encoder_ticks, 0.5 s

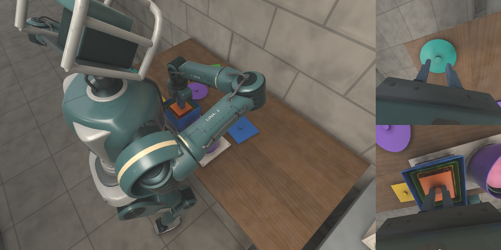R joints 103 -7 -104 104 -81 72 100, 278 106 119, 0 0 -100, 14 -99 0, 17. L joints 77 124 -101 119 -94 67 -117, 168 543 58, 0 0 -100, 93 -36 0, 37. Torso joints 377. Base. Camera 30 -425 811, 26 50 -83, 87 -49 -2
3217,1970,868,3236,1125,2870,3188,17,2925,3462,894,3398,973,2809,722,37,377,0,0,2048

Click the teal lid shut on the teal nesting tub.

3200,1965,845,3236,1103,2852,3201,12,2925,3433,832,3376,945,2752,735,37,375,0,0,2048
